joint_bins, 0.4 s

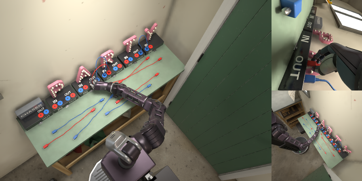R joints 21 40 -37 79 -29 17 11, 592 -186 913, 92 2 -38, 11 94 32, 5, tips 8 30 104, 21 48 106, 5 47 106, -8 35 47, -18 35 43. Torso joints 744. Base. Camera -16 138 2285, 26 -34 -90, -62 -78 11

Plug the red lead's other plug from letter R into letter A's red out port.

128 130 127 132 128 125 130 0 125 121 131 129 132 130 128 132 130 128 128 128 128 128 128 128 128 128 128
